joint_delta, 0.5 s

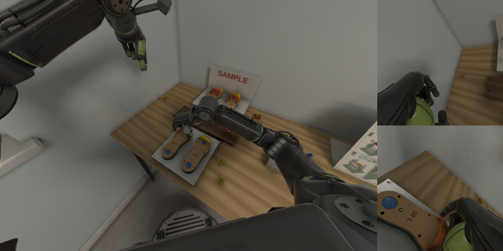R joints 49 33 -53 111 51 -76 15, 469 -59 55, 0 -1 -100, 70 71 0, 50, tips 15 2 124, 15 91 125, 6 44 68, -10 41 60, -22 41 54. L joints 107 18 -77 79 71 -93 58, 571 47 331, 0 0 -100, -100 0 0, 16, tips 17 -25 106, 17 -69 107, 6 -44 74, -10 -40 66, -21 -39 59. Torso joints 367. Base. Head -11 49. Camera 100 -16 533, 64 -13 -75, -20 -98 0

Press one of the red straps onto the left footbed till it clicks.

R528500515502528473501499t500500500i500500500m500500506r500500506l500499504 L500500500500500500500501t499500500i500500500m500500500r500500500l500500500 B500500500
